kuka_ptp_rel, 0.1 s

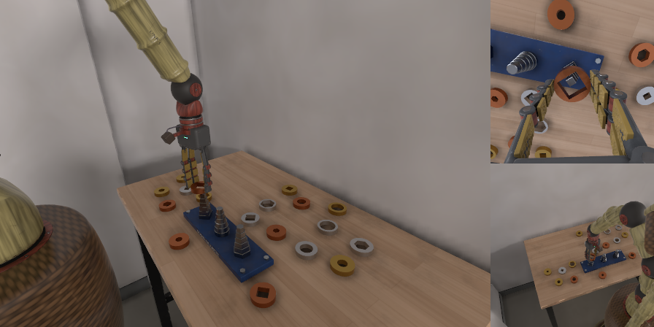R joints 6 10 31 107 0 31 -3, 500 -49 141, -1 0 -100, 5 100 0, 56. Torso joints 323. Base. Camera 3 -643 533, 70 58 -41, 62 -79 -6

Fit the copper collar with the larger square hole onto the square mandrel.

PTP_REL {A1 0.17, A2 0.96, A3 0.39, A4 -0.58, A5 0.00, A6 -0.76, A7 -0.17}
GRIP(40.3)
